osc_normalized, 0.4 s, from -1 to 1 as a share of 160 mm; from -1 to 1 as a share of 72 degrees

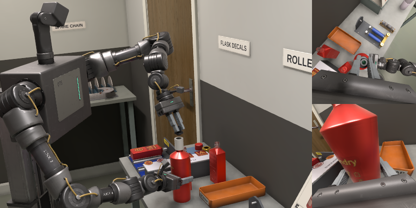R 550 106 977, 49 85 -20, 87 -50 0, 77. L 547 99 1192, 43 -28 -86, -55 -84 0, 20. Base. Camera 911 -1372 1738, -28 92 -28, 96 27 -7

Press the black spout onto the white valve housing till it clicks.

[0.000, 0.000, 0.000, 0.000, 0.000, 0.000, -0.27, 0.006, -0.022, -0.013, -0.002, 0.000, -0.004, 1.00, 0.000, 0.000, 0.000]
